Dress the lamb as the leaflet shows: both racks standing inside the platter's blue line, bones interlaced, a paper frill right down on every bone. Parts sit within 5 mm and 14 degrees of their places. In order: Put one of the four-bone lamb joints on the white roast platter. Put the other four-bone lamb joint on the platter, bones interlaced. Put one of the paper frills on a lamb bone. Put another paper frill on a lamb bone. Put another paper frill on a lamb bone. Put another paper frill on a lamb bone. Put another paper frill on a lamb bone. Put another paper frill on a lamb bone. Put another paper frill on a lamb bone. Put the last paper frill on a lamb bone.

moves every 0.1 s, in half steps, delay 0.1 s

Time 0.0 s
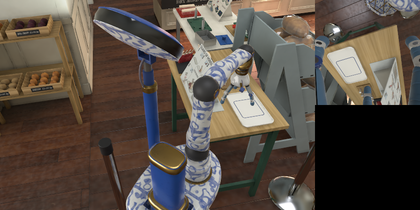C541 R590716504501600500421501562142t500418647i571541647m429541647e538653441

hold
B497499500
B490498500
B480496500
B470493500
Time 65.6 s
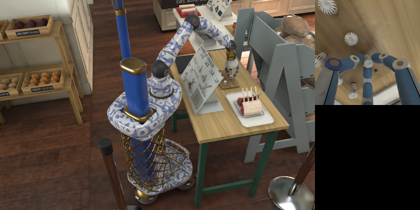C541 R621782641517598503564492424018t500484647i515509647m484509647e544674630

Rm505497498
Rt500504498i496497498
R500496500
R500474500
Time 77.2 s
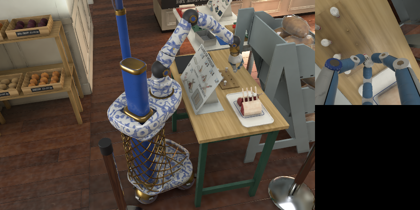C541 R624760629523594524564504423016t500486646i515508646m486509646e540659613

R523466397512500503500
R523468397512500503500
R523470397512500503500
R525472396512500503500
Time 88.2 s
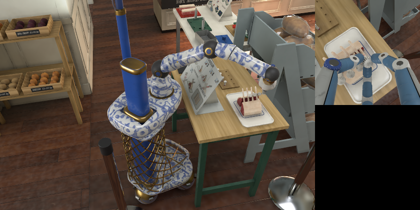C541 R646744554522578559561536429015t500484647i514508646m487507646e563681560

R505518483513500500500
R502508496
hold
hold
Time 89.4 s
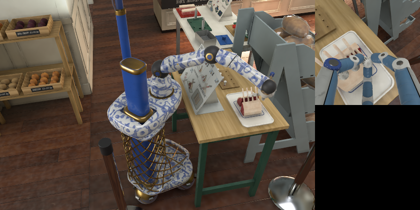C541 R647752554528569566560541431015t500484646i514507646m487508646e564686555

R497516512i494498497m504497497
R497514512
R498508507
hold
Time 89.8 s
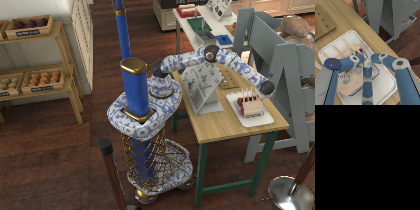C541 R646755556528569566560541432015t500484646i514508646m487508646e564685556

hold
R500500503t500503499i497498499m504498499
Rt500501500i499499500m501499500
Rt500499500i501500500m499500500
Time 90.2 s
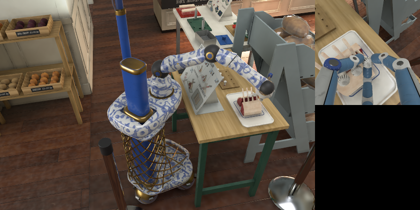C541 R646755557528569566560541431015t500484646i514508646m487508646e564685557

R500500500t500499500i501501500m499501500
Rt500498499i502501499m498501499
Rt500497500m498501500
Rt500497500i502501500m497501500
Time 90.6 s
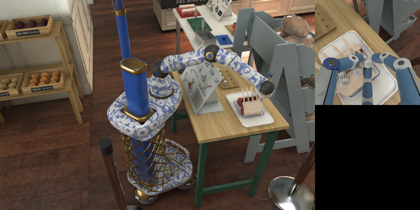C541 R646755557528569566560541431019t500482646i516509646m485509646e564685557

R500498497t500497500i502501500m498501500
R494484487t500498500m498501500
R485466478496500501500t500497500i503502500m497502500
R473446495484498502500t500496500i504502500m496503500
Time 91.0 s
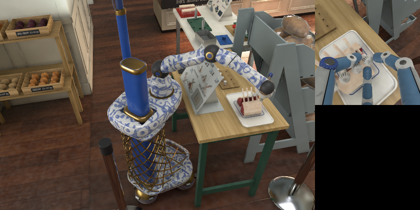C541 R645753555528570566560541431024t500479646i517510646m483510646e564685556

R463438524474496505500
R453454560469496506500
R445478582472496507500m499501501
R442496594477496506500i501501501
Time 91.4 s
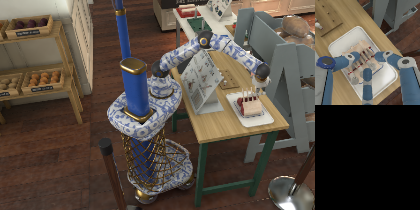C541 R637743562525581553560529426032t500475646i521512646m479512646e557670566

R444508597478498505500
R446518596478498505500
R449524594481496505500
R452528594481496505500
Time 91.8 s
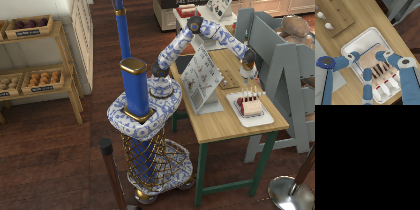C541 R625746582522589539561519423034t500475646i522513647m479513647e544656582

R452532594482498504500
R454536593482498504500
R455540592482498504500
R458546589480498503500
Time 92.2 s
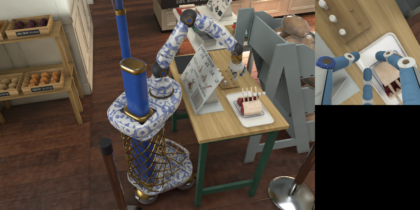C541 R615754602520594528562510422034t500475646i522513647m479513647e535651593

R459552586478498502500
R462558578478496502500
R469562568477496503500
R482554548478498502500
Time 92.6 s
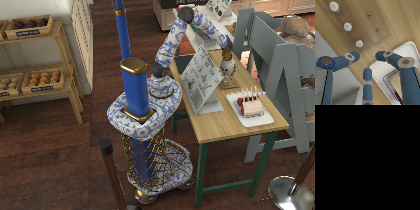C541 R606766619518598513564499423034t500475646i522513647m479513647e533652605

R491542527483498501500
R496522511
hold
hold
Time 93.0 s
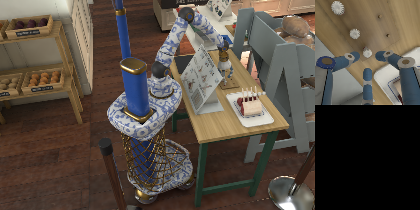C541 R604773625517598503564491424034t500475646i522513647m479513647e534657616

R500500500
R500504500
R503518500
R504534502t500502501i497498500m503498500
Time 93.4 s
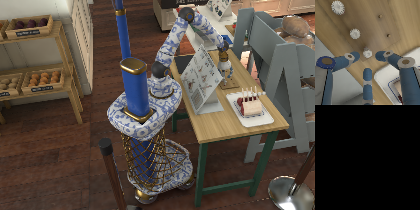C541 R604774625517598503564491424034t500475646i522513647m479513647e534657616

R507538502t500508501i492495500m508495500
R506534501t500512500i490494499m510494499
R503518500t500504499i494497498m506496498
R501506502t500502499i498499499m502499499
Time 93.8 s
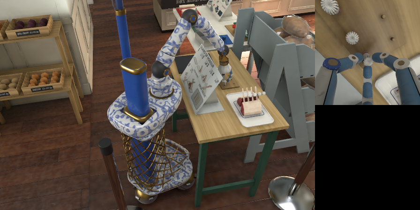C541 R606782625517599503564492424017t500484647i515509647m486508647e539661617

Rt500503499i497498499m503498499
R500500500t500506498i494496497m506496497
hold
Rm506496497
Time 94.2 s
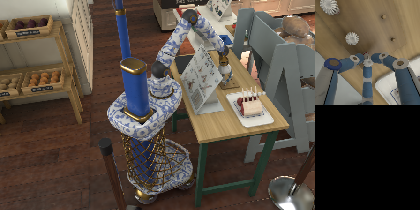C541 R606782625517598503564492424016t500484646i514508646m486508646e539661618

Ri494497498
hold
R500496500
R500474500
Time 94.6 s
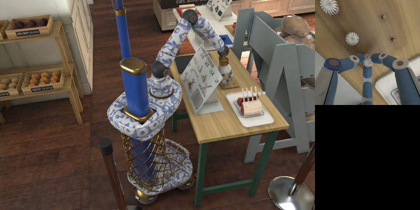C541 R606782625517598504564492424015t500484646i514508646m486508646e539661618

R500452500497500500500
R499448496492500499500
R503452490483500498500
R509444475476500496500
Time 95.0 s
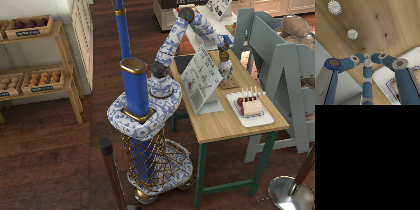C541 R606772624518598499564488424015t500484646i514508646m486508646e534658617

R512434460472500497500
R513430446472500497500
R517434438471500495500
R519438431472500494500m506498497
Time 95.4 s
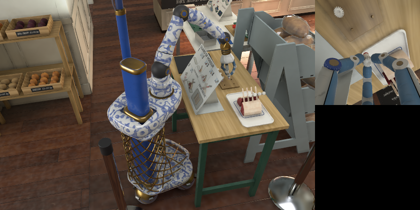C541 R608758614521596481564472428015t500484646i514508646m486508646e527656620

R521442427472500494500
R521450420471502495500
R522460419471502495500
R522476419468500495500
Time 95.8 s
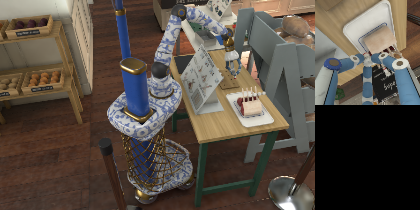C541 R613746597524589462562456435015t500484646i514508647m486508646e524655621

R520490423467500493500
R514506440472500494500
R509514463479500496500
R504512482488500497500
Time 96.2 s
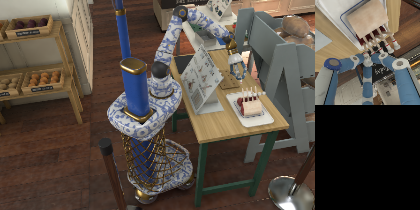C541 R617745582528579445560441446015t500484646i514508647m486508646e527659625

Ri495498497m505498498
R499500498t500503499i495498498
hold
R502502499
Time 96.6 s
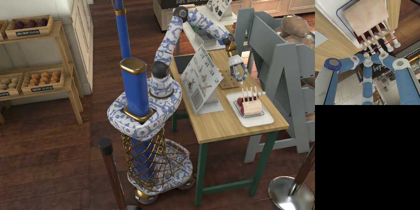C541 R617746581528577442559439448016t500484646i514509646m486508646e527661628

R503508498498500501500
R505514496496500501500
R503516495496500501500
R502516493
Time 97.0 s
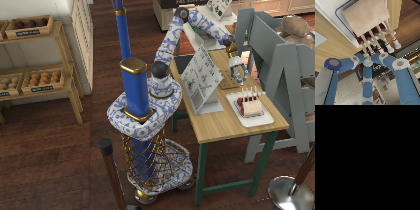C541 R618748580528575441560438449016t500484647i514509647m486508646e529662629

R503514490
R501514489
R503516488
R503516488
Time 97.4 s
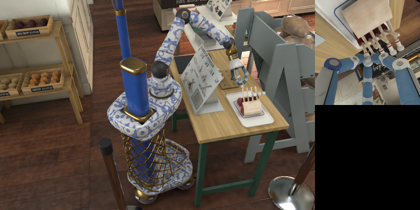C541 R618751578528575440560438449015t500484647i514509646m487508646e531664630

R502516486
R501514489
R502508493
hold
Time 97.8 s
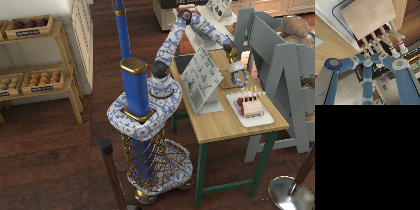C541 R619755576528575440560438449015t500484647i514509646m487508646e533666630

Rm504498499
hold
Ri496498498m503498499
R499500498t500501499i499499499m501499499
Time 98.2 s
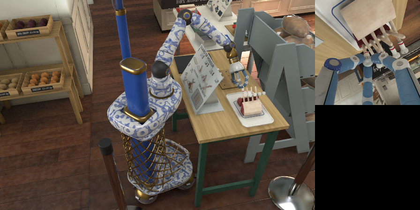C541 R619755576528575441560438449015t500484647i513509646m486508647e534666630

Rt500499500i501500500m500500499
R502500499t500498500i501501500m499501499
R502500499t500498500i502501500m498501500
Rt500497500i502501500m498502500
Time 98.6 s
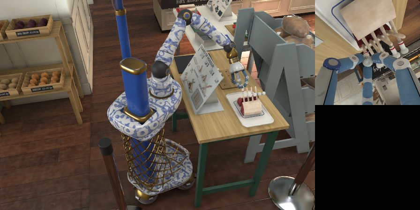C541 R619755575528575441560438449018t500483647i515509647m486509646e534666630

Rt500497500i503502500m497502500
Rt500497500
R500498503i502501500
R494484512
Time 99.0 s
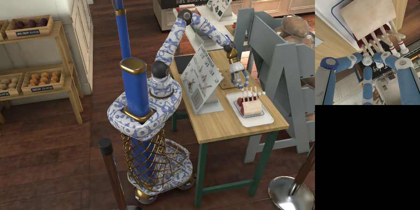C541 R619755575528575441560438449025t500479647i517511647m483511646e534666630

R487470528503500500500t500497500i503501500m497501501
R480466549514500504500t500496500i504502500m496502501
R475472568525500506500
R473488582529502505500i502501500
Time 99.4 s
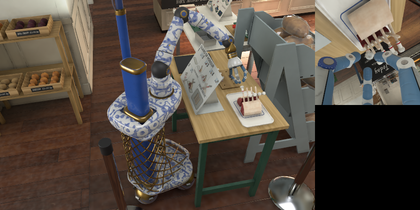C541 R615749583527580446561442445031t500476647i520512647m480512647e529662628

R471502592528502506500
R473516598528500506500
R473526598528500506500
R475532594525500506500
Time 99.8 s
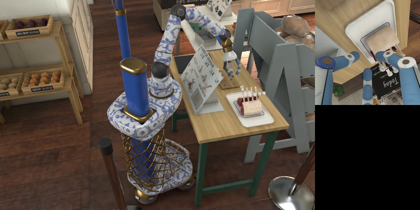C541 R609751604524590463562457435033t500475647i521513647m479513647e523656624

R476538593525500506500
R477546590527500505500
R477550584528500503500
R484556576529500505500
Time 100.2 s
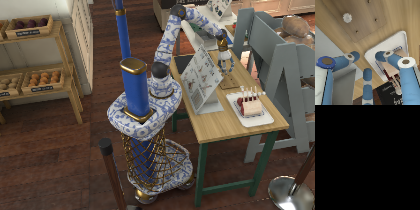C541 R604760624521596480564471428034t500475647i522513647m479513647e523656625

R489560567531500506500
R495552545528500503500
R497540522522500503500
R499522508514500502500
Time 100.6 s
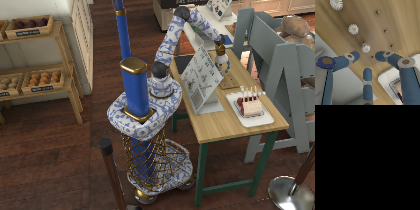C541 R602771637518598499564487424034t500475647i522513647m479513647e528658624

hold
hold
hold
R504520502
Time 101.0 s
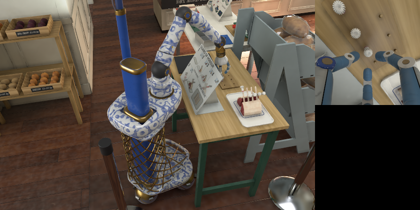C541 R602773637517599503564491424034t500475647i522513647m479513647e531659622

R508538504t500503500i498498500m503498500
R510540503t500508500i493496500m508495500
R506534501i494496500m506496499
R503520500t500504499i494497498m506496498
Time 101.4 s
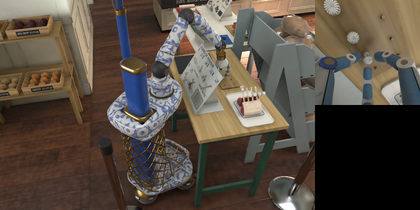C541 R603780638517599503564491424025t500480647i518511647m482510647e534662624

Rt500502500i498499500m502498500
Rt500505500i496498500m504498500
Rt500504501i501501501m499501501
Rt500500499i499499499m502499499
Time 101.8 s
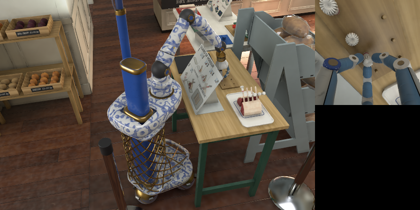C541 R604782638517599503564491424017t500484647i515509647m486508647e536663625

Rt500502498i495496497m506496497
Ri494496496m507495496
Rt500504498i494497497m506496497
R500496500i495498498
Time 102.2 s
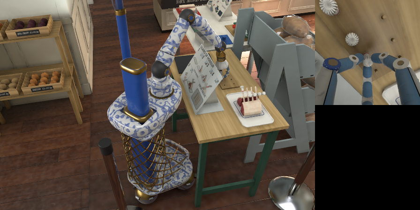C541 R604782638517599503564491424016t500483646i514508646m487507646e536663625

R500474500m505498498
R499452498
R501448494493500498500
R506452485483500498500
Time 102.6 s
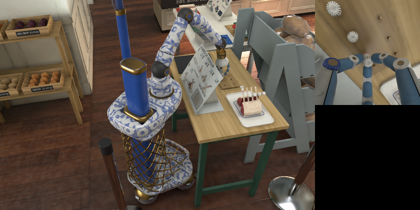C541 R603775638517598502564491424016t500484646i514508646m487508646e533661623

R513448472478500497500
R520440454475500497500
R524440437473500495500
R529442431475500494500
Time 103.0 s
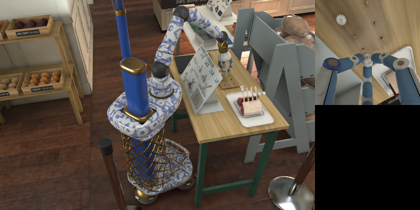C541 R607763629520597487564477427016t500484646i514508646m487508646e527659625

R531446427476500496500
R533452423478500497500
R534458420478500497500
R532462418476500496500
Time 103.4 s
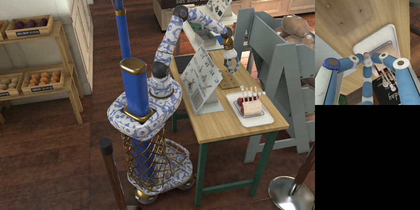C541 R613752613523593471563464432016t500484646i514508646m487508646e526658624

R532466418475500494500
R534474417475500494500
R531486417475500494500
R528500422472500494500
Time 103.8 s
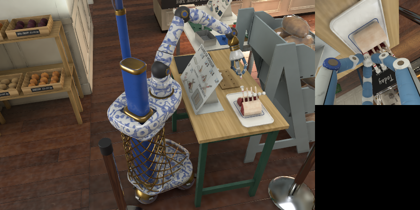C541 R621745594526586455562450439016t500484646i514508646m487508646e529659624

R518510442475500494500
R510516464482500496500
R505510483490500497500
hold
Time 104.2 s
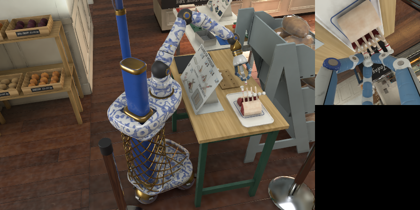C541 R624747583528577443560440448016t500484646i514508646m487508646e533664628

R500500500
hold
R500502500
R502508496497502502500
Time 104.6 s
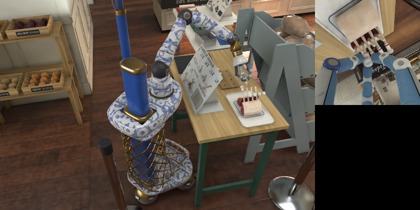C541 R625747582528577442560439448016t500484646i514508646m487508646e534665629

R504514492494504505500
R504516489494504505500
R503516488
R502516486
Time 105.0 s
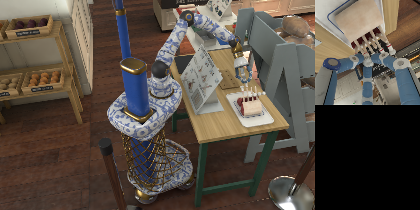C541 R625750581525575439560439449016t500484646i514508646m487508646e536668630

R502516486
R502518486
R502518486m505496498
R501510492
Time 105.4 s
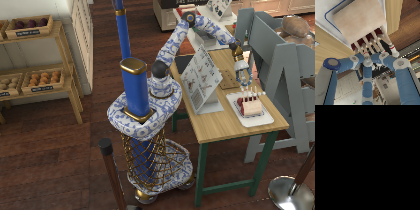C541 R625754577525575439560439449016t500484646i514508646m487508646e539670630

hold
hold
R500500500t500503499i496498499m504498498
R502502499t500501500i499499500m501499500
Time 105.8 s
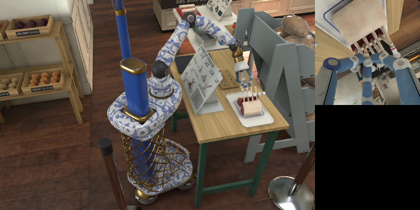C541 R626755577525575439560439449016t500484646i514508646m486507647e539670630

Rt500499500i501500500m499500500
Rt500499500i501501500m499501500
Rt500498500i502501500m498501500
Rt500497500i502502500m498501500
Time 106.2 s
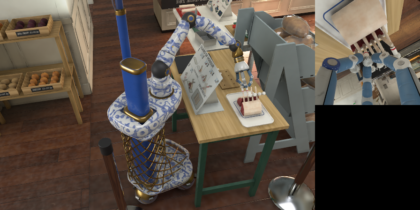C541 R626755577525575439560439449019t500482646i515509646m485508647e540671630

Rm498501500
R498496501m497502500
R494484512i501501500
R488470530503500500500t500498500i502501500m497502500
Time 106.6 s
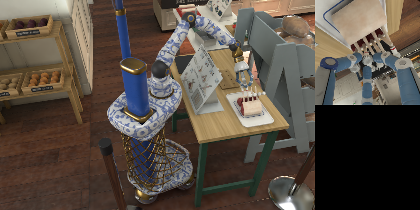C541 R626754577525575439560439449024t500479647i517510646m483509647e539670630

R480466552514500502500t500496500i504502500m496503499
R472472568525500503500
R468486582527500505500m498502500
R465500591524500504500
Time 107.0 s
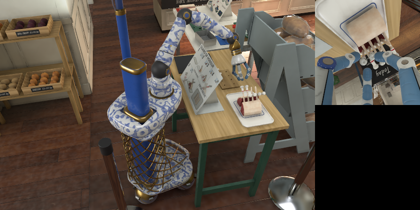C541 R621748589524583449561446442032t500476647i520512646m479512646e533664628

R464510597524500504500i501500500
R463516595524500504500
R465522594521500504500
R466528596521500504500
